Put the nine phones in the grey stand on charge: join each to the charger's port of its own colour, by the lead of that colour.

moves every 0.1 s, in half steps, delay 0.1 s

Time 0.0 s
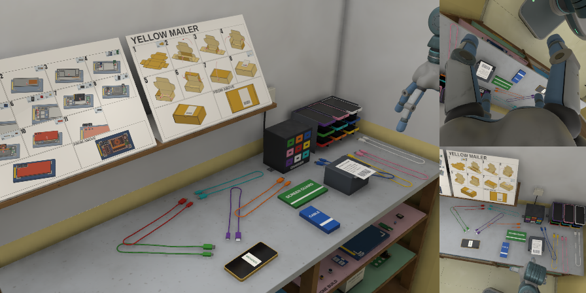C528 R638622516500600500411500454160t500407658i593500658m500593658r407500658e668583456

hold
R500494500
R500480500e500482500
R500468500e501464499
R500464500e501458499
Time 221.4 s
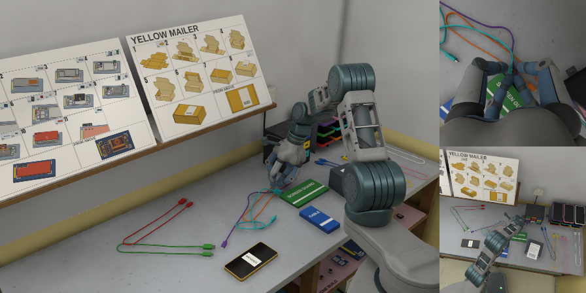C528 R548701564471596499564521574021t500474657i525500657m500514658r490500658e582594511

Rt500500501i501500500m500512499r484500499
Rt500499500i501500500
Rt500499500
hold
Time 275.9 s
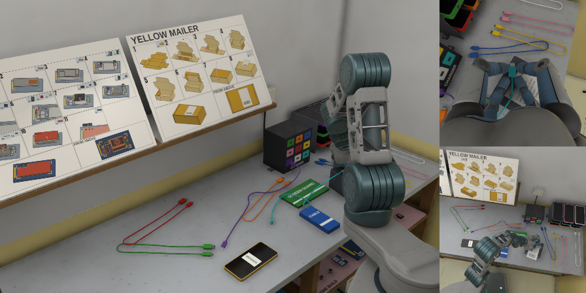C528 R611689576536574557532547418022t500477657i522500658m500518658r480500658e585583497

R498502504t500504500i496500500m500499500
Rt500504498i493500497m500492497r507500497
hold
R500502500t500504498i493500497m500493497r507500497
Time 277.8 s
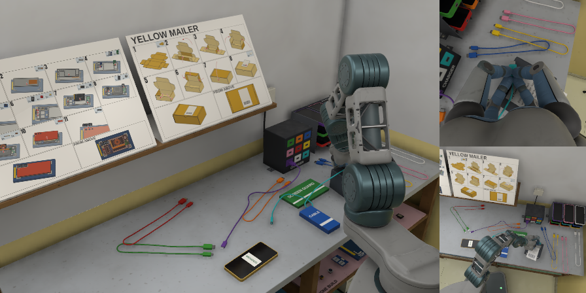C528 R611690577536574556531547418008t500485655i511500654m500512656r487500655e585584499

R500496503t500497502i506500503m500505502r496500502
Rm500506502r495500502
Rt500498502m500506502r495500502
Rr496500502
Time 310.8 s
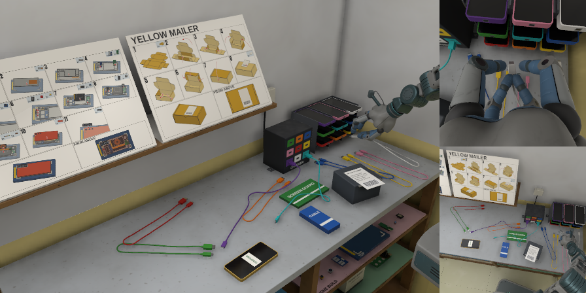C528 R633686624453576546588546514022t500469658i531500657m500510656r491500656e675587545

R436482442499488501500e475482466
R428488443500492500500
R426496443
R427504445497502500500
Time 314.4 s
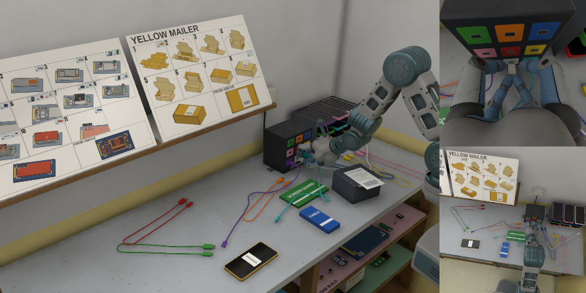C528 R578699598456564563584554503022t500469658i531500657m500510656r491500656e625591534

hold
hold
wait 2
R499500501
R497500503
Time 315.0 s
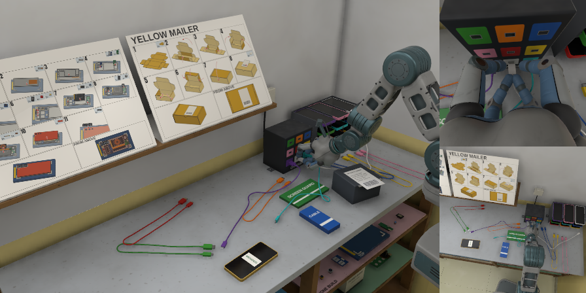C528 R578699598456564563584554503022t500469658i531500657m500510656r491500656e625591534

R496500504501500501500
hold
hold
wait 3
R497502505
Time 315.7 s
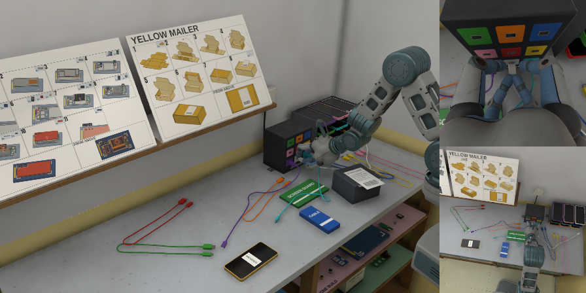C528 R578699598456564563584554503022t500469658i531500657m500510656r491500656e625591534

R495502507503500500500
R492502509
R491500511
R491498514
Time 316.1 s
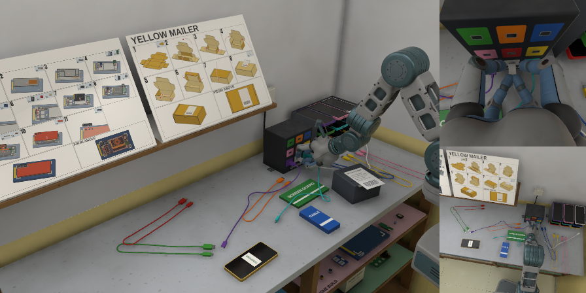C528 R577699599456564563584554504022t500469658i531500657m500510656r491500656e624592534

R491498514
R489500515
R489498515
R489498515
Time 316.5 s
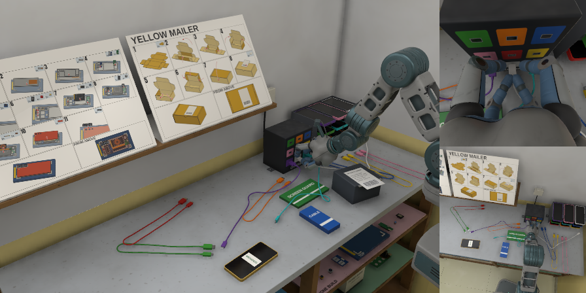C528 R577699599456564563584554504021t500469658i531500657m500510656r490500656e624592534

hold
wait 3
R492498509t500505500i495500500m500520502r481500502
R495498507m500523502r478500502
R499500501m500526503r476500502
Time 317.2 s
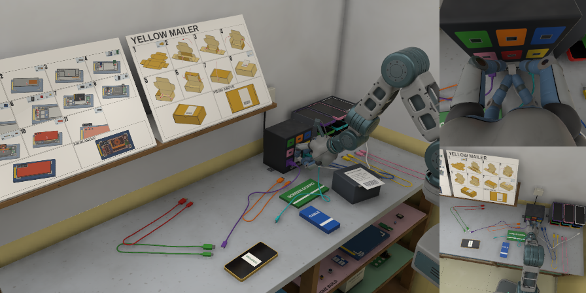C528 R577699600456564563584554504020t500470658i530500657m500510655r489500655e624592535

R506502495m500511501r487500501
R506500495m500499500r500500501
R504500496m500494500r506500500
R503498495
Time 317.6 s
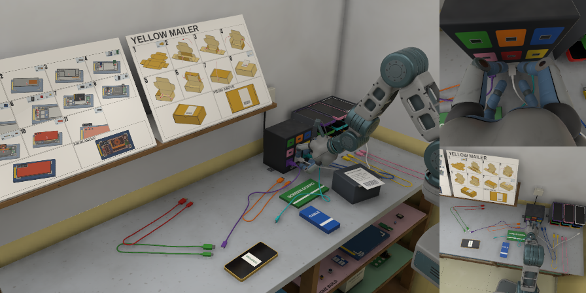C528 R577699600456563564584554504037t500474658i526500657m500531657r468500658e624592535

R503494495
R506490492495500497500
R511486488491500492500
R517480480488500489500
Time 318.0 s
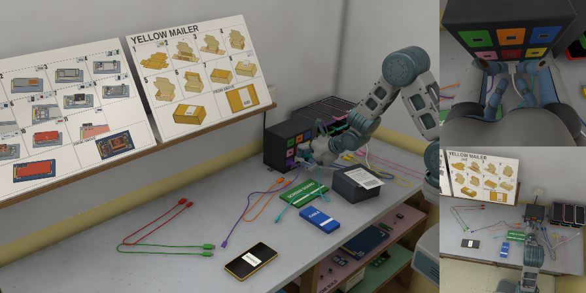C528 R578698598456564563584554503032t500474658i526500657m500526657r474500657e625590533

R520480474486500491500
R514488482492500494500
hold
R500500500
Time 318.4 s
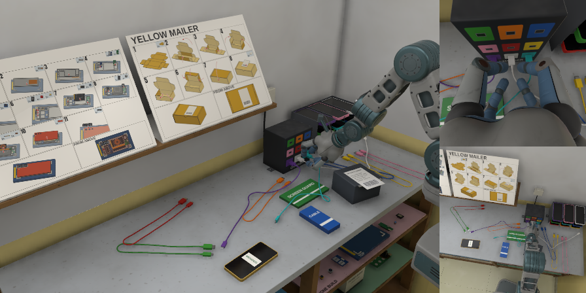C528 R581694594460572557587549499032t500474658i526500657m500526657r474500657e630585528

hold
R503494500
R509472495
R520452493500502500500
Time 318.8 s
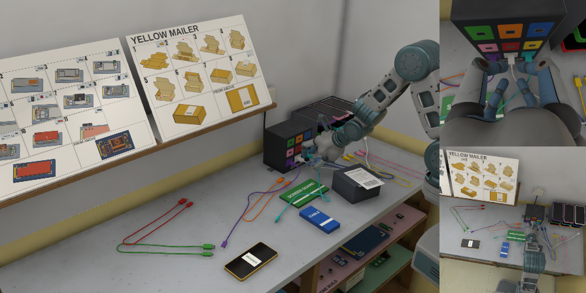C528 R582694594461572557588548499032t500474658i526500657m500526657r474500657e630585528

R547462514500508500500
R571488547500516500500
R584506567499520501500
R585512569499520501500
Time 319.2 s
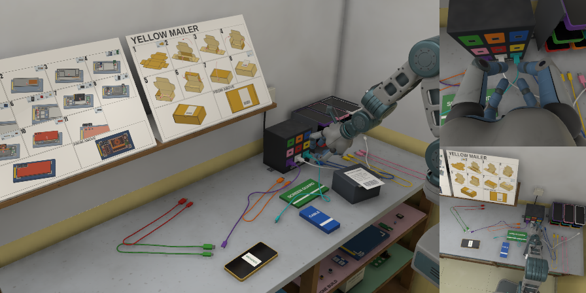C528 R591687597464572560587548494032t500474658i526500657m500526657r474500657e638581525

R585514569500520500500
R584516570500520500500e534516547
R584514570501520501500
R586514570501520501500
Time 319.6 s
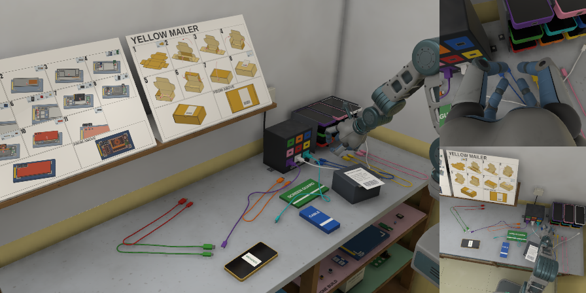C528 R609690612473572564585549481032t500474658i526500657m500526657r474500657e645584534

R584514570501520501500
R582514569501520499500
R585514569501520499500
R584514570501518501500
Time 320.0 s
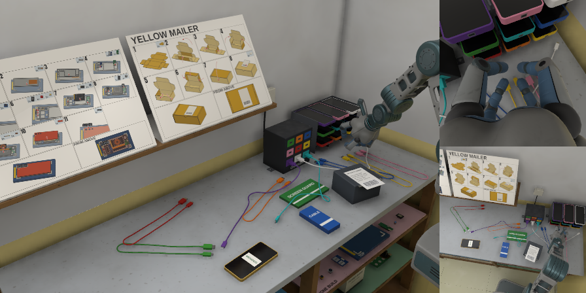C528 R628694628482572568581549469032t500474658i526500657m500526657r474500657e652588543

R584518570501518501500
R580522566500518500500
R559520552500516500500
R543516537501512499500
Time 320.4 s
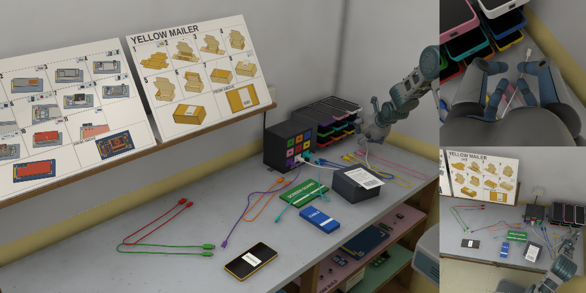C528 R645697643491571569576550458032t500474658i526500657m500526657r474500657e659595553

R527510521501506499500
R515504511500504500500
R507502505
hold
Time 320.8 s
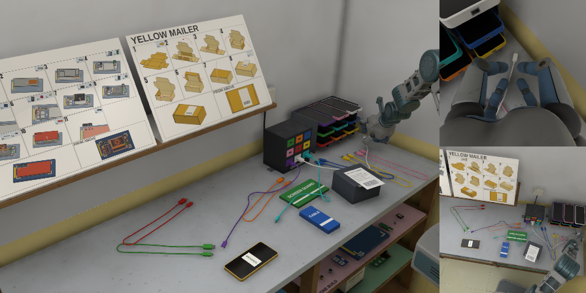C528 R653700648496571570574550454032t500474658i526500657m500526657r474500657e661598556

hold
hold
R496508520503498500500t500505500i495500500m500495500r505500500
R496516535
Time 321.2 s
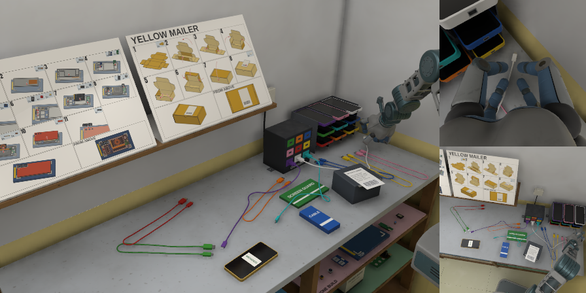C528 R653700649496571570573550454032t500474658i526500657m500526657r474500657e661598557

R498514528t500505500i495500500m500495500r505500500
R499506511t500501500i499500500m500499500r501500500
R497510518t500509496i486500494m500486494r514500494
R496520535503498500500t500502500i498500500m500498500r503500500
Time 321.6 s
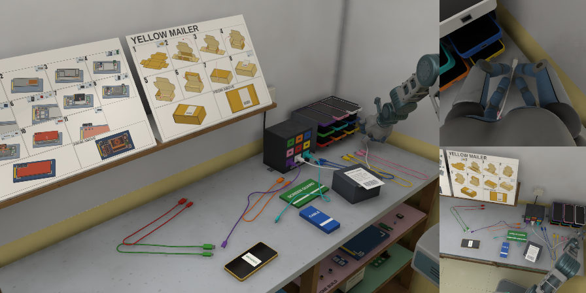C528 R652703654495571571574550455022t500480658i521500657m500521657r479500657e661603560

R498526531t500509495i486500493m500486493r514500493
R502522517t500497502i504500502m500504502r496500502
R502512511i504500502m500504502r496500502
R502508511
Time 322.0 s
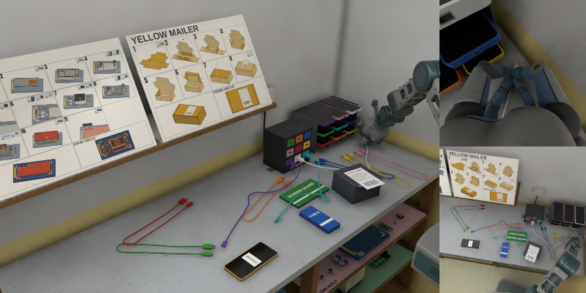C528 R652708660495570571574551456010t500485656i513500654m500514655r487500654e661609564

R502510509
R501512504
Rm500503502r497500502
R500512500
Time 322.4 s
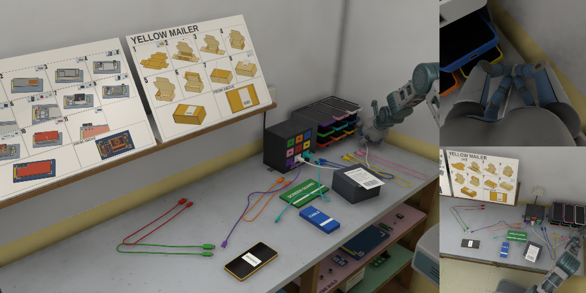C528 R652708661495569572574551456015t500481657i518500657m500515656r485500656e661611565

Rm500505503r495500503
Rm500506503r494500503
Rm500507503r493500503
Rm500508504r492500504
hold
R500512500m500509504r491500504
R500514500m500510504r490500504
Rm500511504r489500504
Rm500512505r489500505
Rr488500505
Rm500513505r487500505
Rm500514505r486500505
hold
Rt500492500i508500501m500491499r509500499
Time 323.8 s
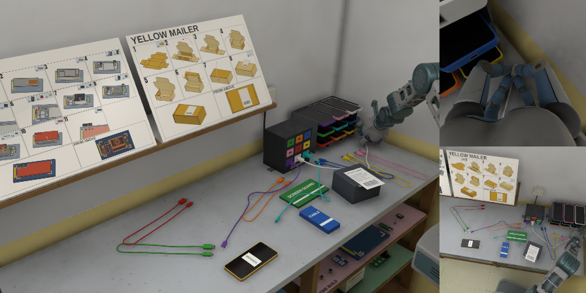C528 R652708661495569572574551456015t500481657i518500657m500516656r485500656e661611565

Rm500487496r513500496
hold
Rm501495498r506499498
Rm501496499r504499499
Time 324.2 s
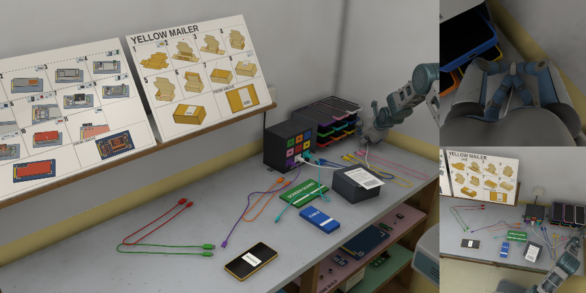C528 R652709661495569572574551456018t500474657i526500658m500510656r490500656e661611565

Rm501497499r503499499
Rm502498499r503498499
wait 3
Rm500484490r516500490
Rm500483489r517500489
hold
Rm500484490
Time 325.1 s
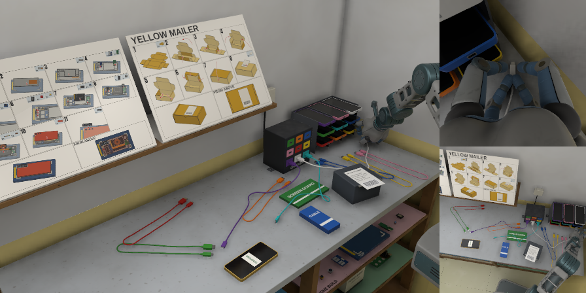C528 R652709661495569572574551456017t500474657i526500658m500510655r491500655e661611565

Rm500485491r515500491
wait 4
R501494492
R501478483
R504458475
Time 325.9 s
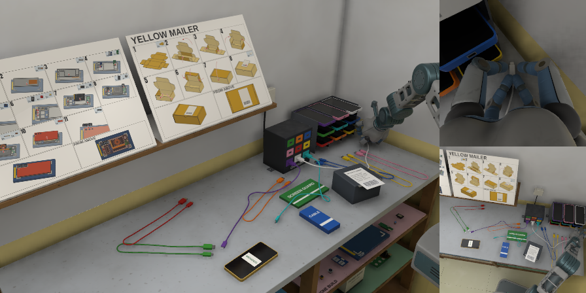C528 R652709661495570571574551456017t500474657i526500658m500510656r490500656e661611565

R505444466500498500500
R507432459500490500500m500484490r516500490
R507422454500484500500
R506412449503476500500
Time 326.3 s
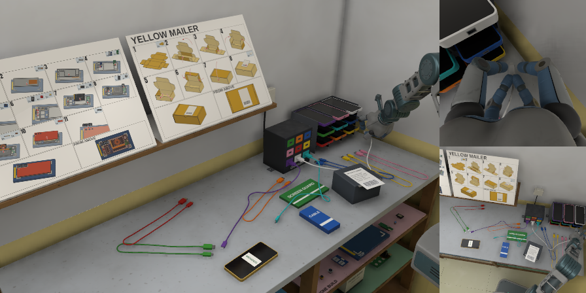C528 R653698654493570572575551458017t500474657i526500658m500510656r490500656e663600558

R502408448503470500500e554436431
R503404446501470501500e558444427
R505404445501470501500
R501406443501468501500
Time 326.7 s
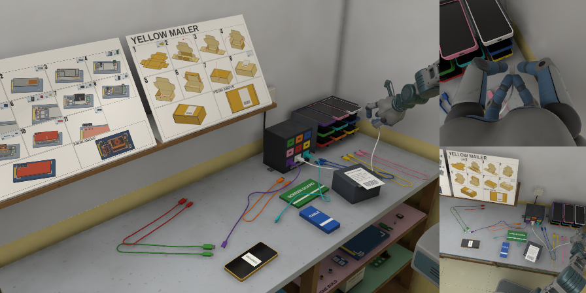C528 R654678643479568570582552474017t500474657i526500658m500510656r490500656e673586543

R495408443501466501500
R491412439503466503500
R484416431503466503500
R476422425503466503500
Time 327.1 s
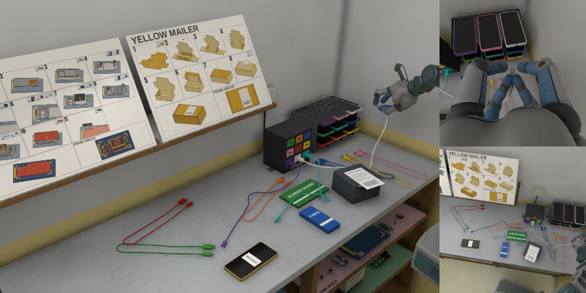C528 R653659630463566565585553494017t500474657i526500658m500510656r490500656e682578527

R471428422503466503500
R468432422504466504500
R468432422503466503500
R468432422501466504500
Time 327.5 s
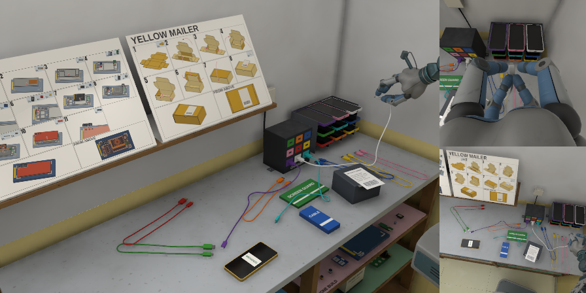C528 R646643614447563557583554516017t500474657i526500658m500510656r490500656e686576513

R465432421501466504500
R465434421501466504500
R464436420501466504500
R457446418501464504500
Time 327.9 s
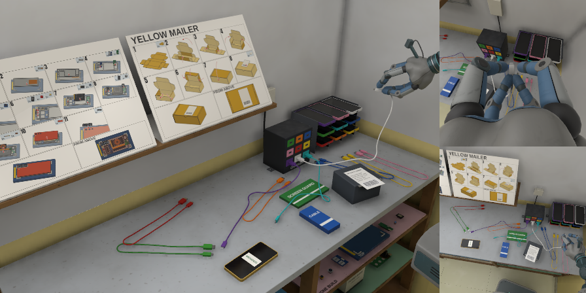C528 R639629597434561544575555536017t500474658i526500658m500510656r490500656e688575503

R447456419501462504500
R437470420500462503500
R430482421500462503500
R424496420499462501500
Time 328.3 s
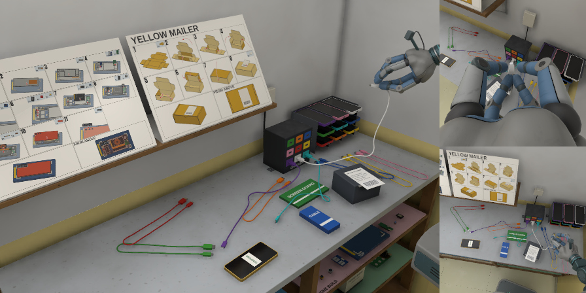C528 R628619579424559526562556554017t500474657i526500658m500510656r490500656e689575500

R421504423500462500500
R421506426500464500500
R422506427499464501500
R422508427499464501500
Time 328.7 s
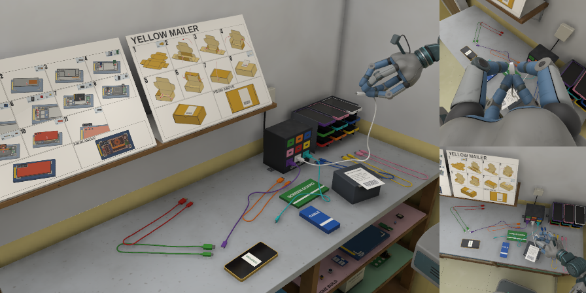C528 R611619562419559505546556569017t500474657i526500658m500510656r490500656e686575501

R421512429500464500500
R422524430501466499500
R426536435500470497500
R431552443500472497500
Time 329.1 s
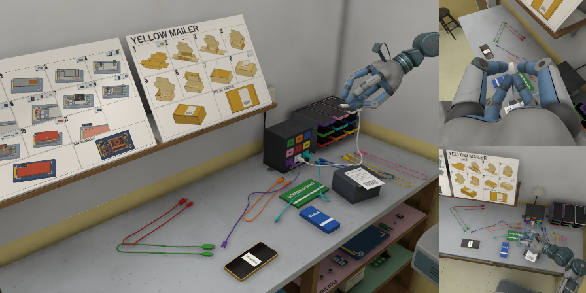C528 R594622546421559484526556578017t500474657i526500658m500510656r490500655e680575506

R438564451502476496500
R444576458502480496500e463502530
R448582463503482495500e460504533
R451586466503484495500
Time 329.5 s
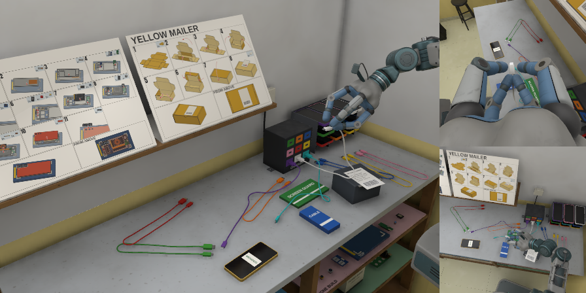C528 R581636535427562470513555582017t500474657i526500658m500510656r491500655e671575512

R451586466503486495500
R452586467503486495500
R454584469503486495500
R454586469503486495500
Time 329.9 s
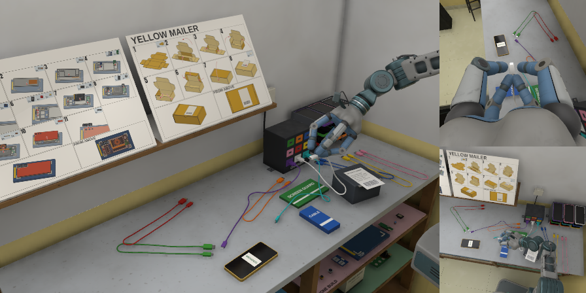C528 R570654527434565463505553584017t500474658i526500658m500510656r491500655e659577519

R454586469503486495500
R455584470503486495500
R459582475504488496500
R465578478504492496500
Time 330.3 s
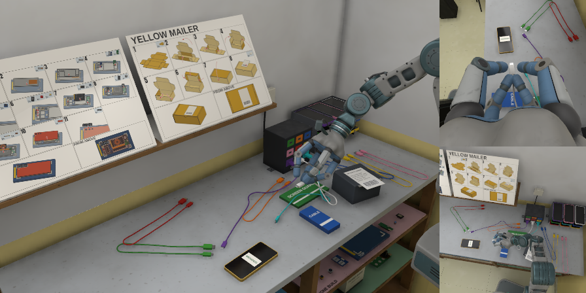C528 R560673520441568457498552585017t500474657i526500658m500510656r491500655e643582527

R470576481503494497500
R473574484503494497500
R475572487
R475570487501496499500
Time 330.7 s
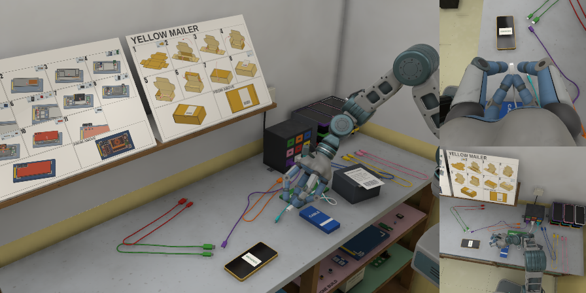C528 R553690516446571455494550586017t500474657i526500658m500510656r491500655e629590531

R475568487501496499500
R477560489501496499500
R481548487
R489532491503500500500
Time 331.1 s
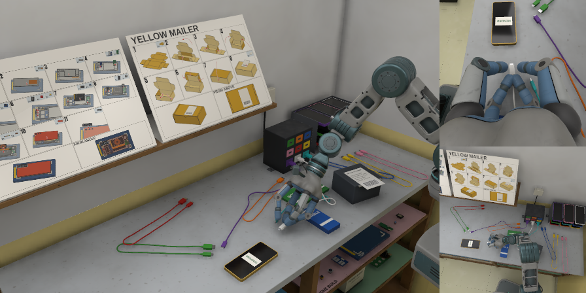C528 R548704513448572454491550586017t500474657i526500658m500510656r491500655e617599534

R495518494
R496506496
R499502499
hold
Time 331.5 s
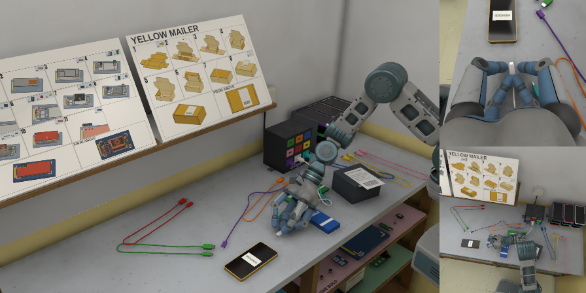C528 R546709512448572454491548587017t500474658i526500658m500510655r491500655e614602534

hold
Rt500501500m500519502r481500502
Rm500522502r477500502
Rm500525502r475500502
